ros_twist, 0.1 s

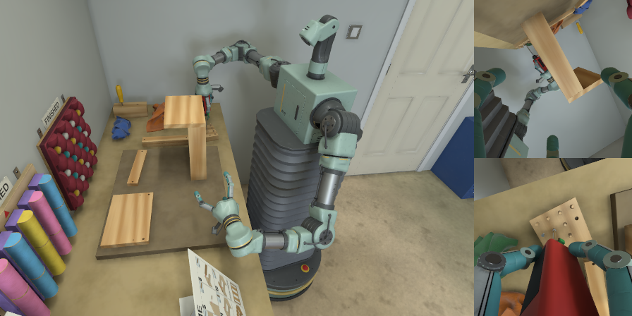R 329 -467 167, -8 0 -100, 82 57 -6, 38, tips 0 -23 146, 26 15 146, -25 13 146. L 445 144 172, 4 -100 -3, 100 4 1, 128, tips 0 72 146, 62 -36 147, -62 -37 147. Base. Camera 653 827 900, -30 -72 -63, -94 33 6

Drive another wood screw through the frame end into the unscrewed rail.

right_twist: {linear: {x: 0.000, y: 0.000, z: 0.000}, angular: {x: 0.00, y: 0.00, z: 0.00}}
right_gripper: {position: 0.023}
right_thumb: {thumb_x: 0.000, thumb_y: 0.000, thumb_z: 0.000}
right_index: {index_x: 0.000, index_y: 0.000, index_z: 0.000}
right_middle: {middle_x: 0.000, middle_y: 0.000, middle_z: 0.000}
left_twist: {linear: {x: 0.000, y: 0.000, z: 0.000}, angular: {x: 0.00, y: 0.00, z: 0.00}}
left_gripper: {position: 0.129}
left_thumb: {thumb_x: 0.000, thumb_y: 0.000, thumb_z: 0.000}
left_index: {index_x: 0.000, index_y: 0.000, index_z: 0.000}
left_middle: {middle_x: 0.000, middle_y: 0.000, middle_z: 0.000}
cmd_vel: {linear: {x: 0.000, y: 0.000}, angular: {z: 0.00}}
